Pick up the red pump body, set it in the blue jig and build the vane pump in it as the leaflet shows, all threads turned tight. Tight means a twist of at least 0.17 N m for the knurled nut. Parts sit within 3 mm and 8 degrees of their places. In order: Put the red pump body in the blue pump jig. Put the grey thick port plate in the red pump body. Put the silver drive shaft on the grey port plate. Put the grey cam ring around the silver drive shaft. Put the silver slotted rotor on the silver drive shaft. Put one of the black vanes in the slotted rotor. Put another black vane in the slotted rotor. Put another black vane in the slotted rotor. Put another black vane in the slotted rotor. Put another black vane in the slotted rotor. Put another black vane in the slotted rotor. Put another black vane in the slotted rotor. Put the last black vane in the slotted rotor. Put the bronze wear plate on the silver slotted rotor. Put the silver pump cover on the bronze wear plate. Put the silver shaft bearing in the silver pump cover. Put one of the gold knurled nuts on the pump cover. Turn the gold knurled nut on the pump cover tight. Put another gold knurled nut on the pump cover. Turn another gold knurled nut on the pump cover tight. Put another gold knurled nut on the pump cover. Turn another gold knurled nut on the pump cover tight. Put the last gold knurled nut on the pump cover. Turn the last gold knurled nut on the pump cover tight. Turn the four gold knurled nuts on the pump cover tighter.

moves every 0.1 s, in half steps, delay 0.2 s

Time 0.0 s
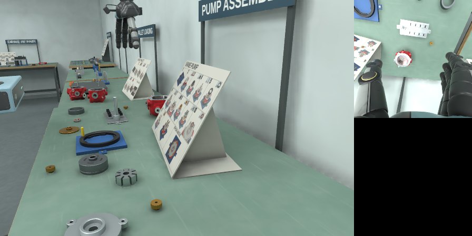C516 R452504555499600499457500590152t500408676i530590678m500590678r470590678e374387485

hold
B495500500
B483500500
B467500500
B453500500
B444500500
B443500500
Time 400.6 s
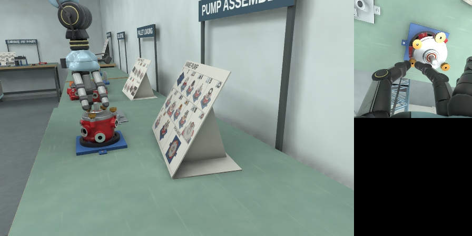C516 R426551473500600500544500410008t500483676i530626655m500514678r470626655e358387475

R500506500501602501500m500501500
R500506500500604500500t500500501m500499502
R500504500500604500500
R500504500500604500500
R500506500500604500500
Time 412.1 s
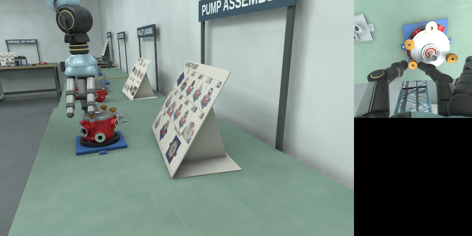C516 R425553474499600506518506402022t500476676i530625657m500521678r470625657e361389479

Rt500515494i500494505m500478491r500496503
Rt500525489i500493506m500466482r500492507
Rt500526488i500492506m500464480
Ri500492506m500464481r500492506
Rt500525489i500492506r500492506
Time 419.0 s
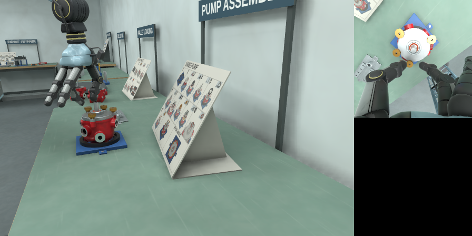C516 R428545469503600501460503408031t500472676i530625657m500526678r470624658e352387482

R510496481496406501500r500502498
R508498482497408503500
R508500482496408504500
R510500481496408504500
R510500481497408503500
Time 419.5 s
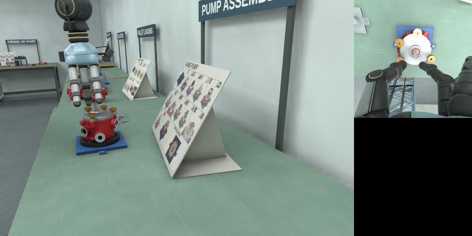C516 R430545464501600500542500409031t500472676i530625657m500526678r470623659e355387476

R510500481497408503500
R510502481497408503500
R511502482498408504500
R510502481498408504500
R510502481498408504500
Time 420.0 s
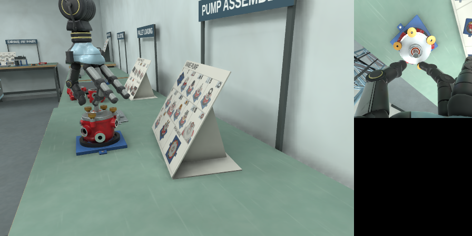C516 R432545460499600498595500469031t500472676i530625657m500526678r470623659e358387472

R508504482498408504500
R510506481500408506500
R510508481500408506500
R510514481500420506500
R508530485498444504500
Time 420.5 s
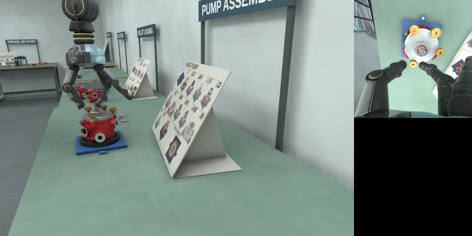C516 R435546455497600496587504548031t500472676i530625657m500526678r470623659e362388467

R506540489500470503500
R504534496500488500500
R501518499
hold
Rm500501500
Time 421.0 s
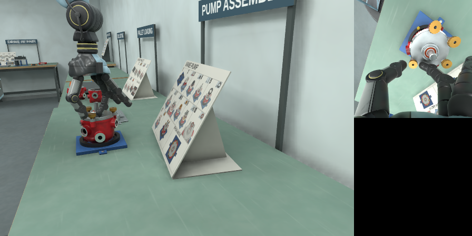C516 R436553452496600495565506576030t500472676i530625657m500525678r470623659e370391465

hold
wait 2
R499502501499500501500t500503500r500502498
R499502501499498501500t500505500
Rt500505500
R499504501500502500500t500505500
